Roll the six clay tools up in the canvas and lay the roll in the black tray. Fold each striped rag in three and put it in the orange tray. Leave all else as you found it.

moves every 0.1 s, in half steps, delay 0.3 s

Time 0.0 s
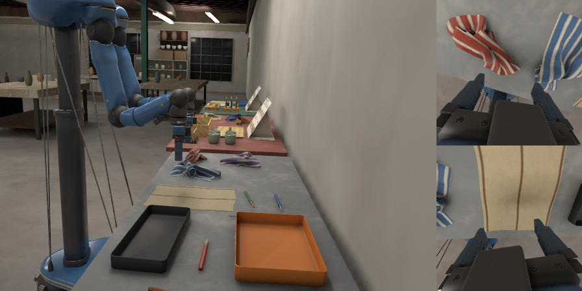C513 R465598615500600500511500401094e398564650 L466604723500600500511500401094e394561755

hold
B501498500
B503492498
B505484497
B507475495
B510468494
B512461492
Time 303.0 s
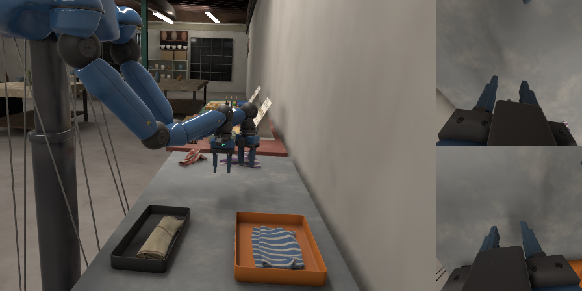C513 R509610613500600500600500500044e450564560 L536610641500600500421500561044e459573632

B501558501
B501558502
B500559501
L500500500500502500500 B500559501
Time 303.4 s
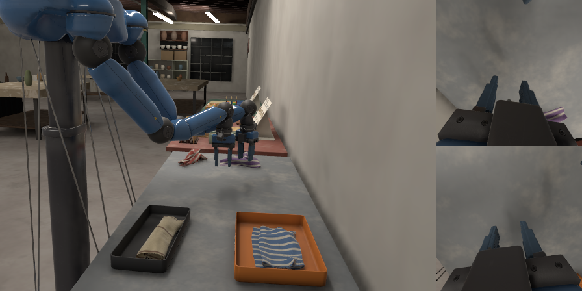C513 R510610637500600500600500500044e452564584 L537610665500600500421500561044e460573657

B500558501
B500557501
B500556501
B500554501
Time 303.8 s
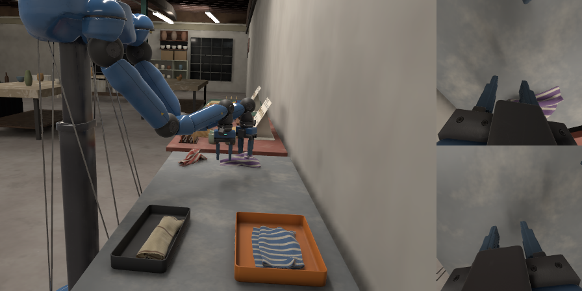C513 R512611664500600500600500500044e454564611 L539610693500600500421500561044e462573683

B500552501
R499498498 B500549500
B500546500
B500543501
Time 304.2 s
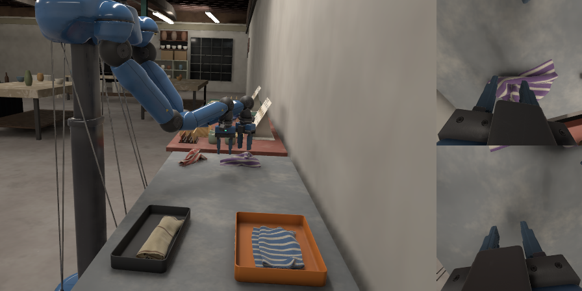C513 R513611690500600500600500501044e455564636 L539610718500600500421500561044e463573708

B500539501
B500535501
B500530500
B500526500
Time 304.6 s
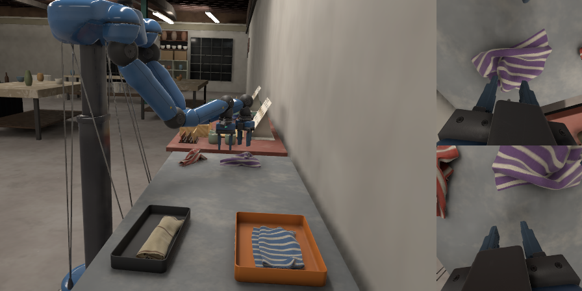C513 R514610711500600500600500501044e456564657 L540610740500600500421500561044e464573730

B500521500
B500516501
B500511501
B500506500
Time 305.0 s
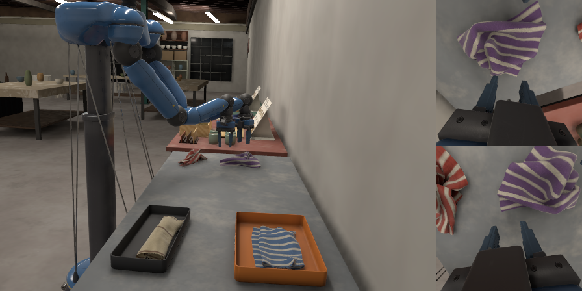C513 R515610725500600500600500501044e457564671 L541610754500600500421500561044e464573744

hold
hold
hold
hold
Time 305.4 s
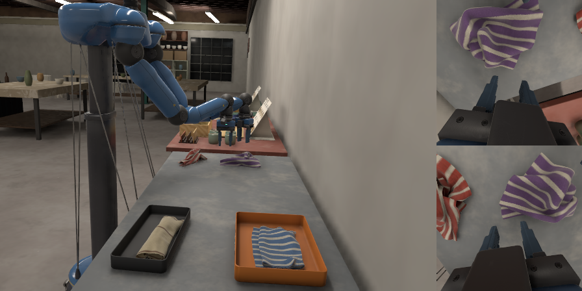C513 R515610731500600500600500501044e457564676 L541610759500600500421500561044e465573749

hold
hold
R501510497 L500510500500502500500
R500520491 L498520496500504500500
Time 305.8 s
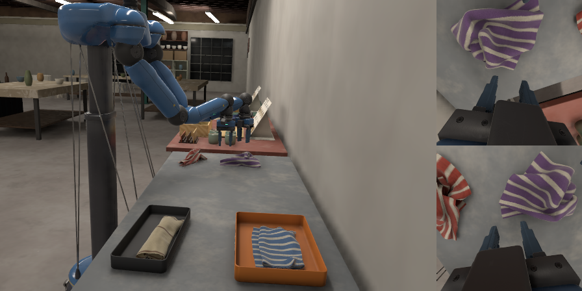C513 R515610730500600500600500501044e457564676 L541610758500600500421500561044e465573749

R500532488500498500500 L499532494500506500500
R501540486500496500500 L499542494500508500500
R503546485 L499548494500508500500
R501550486500498500500 L500548496500508500500
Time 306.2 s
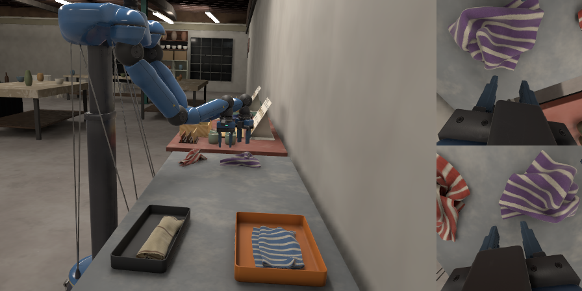C513 R515613729500600500600500501044e456564676 L541613759500600500422500562044e464574749

R501548493 L502548495500506500500
R501544502500498500500 L502544495500504500500
R501538511 L500538496
R499532514 L500532496
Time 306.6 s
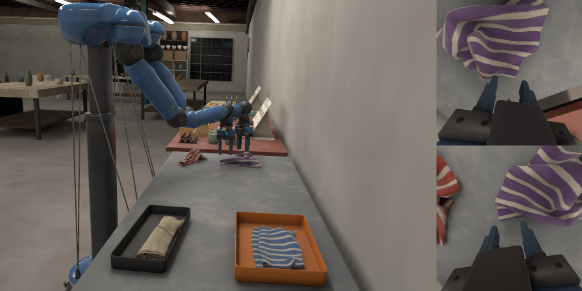C513 R515623726500600500600500503044e456566673 L541623757500600500426500567044e462575748

R500526512 L501528497
R500522509 L501522497
R500516504 L499516498
R498512501 L500512500
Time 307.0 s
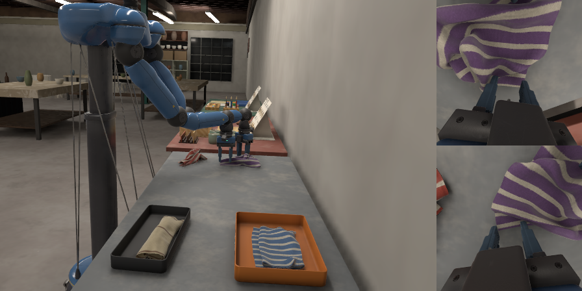C513 R516632728500600500600500504044e457565675 L541632756499600500427500568044e462575748

L498512501500500500500
hold
hold
hold
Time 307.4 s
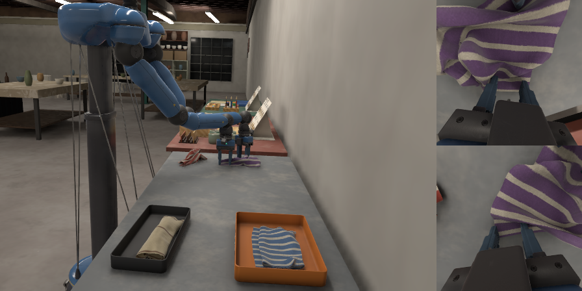C513 R515636729500600500600500504044e457564676 L542635756500600500427500568044e462575748

L497506499
L497502499
L498496501
L496490502
L493488508
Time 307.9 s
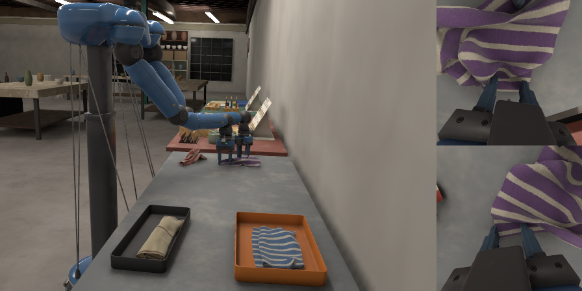C513 R515636729500600500600500504044e457564676 L542635756501600499427501568044e462575748

R500502500 L490492515
L490500515
L492508511
L495512507
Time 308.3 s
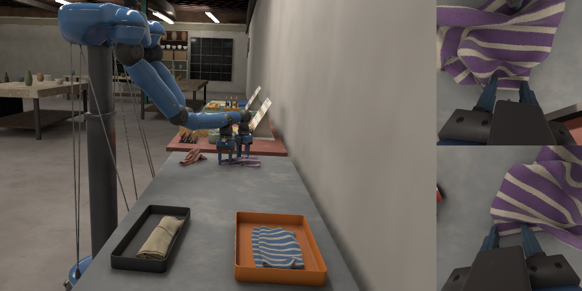C513 R516636729500600500600500504044e457564676 L541633757500600500427500568044e461575748

L499514503
L500512500
L500506500
L500506500
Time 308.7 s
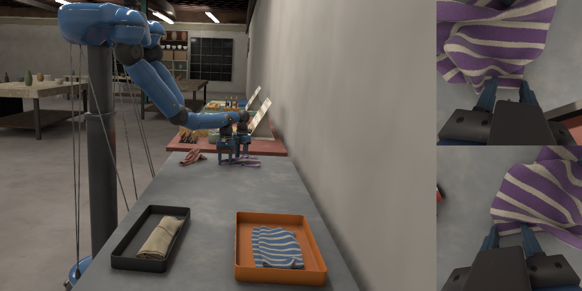C513 R516636729500600500600500504044e457564676 L539634759500600500427500568044e460576749

hold
hold
R502502499500500500494 L500506500501500502496
R503502501500500500490 L502506499501500502491
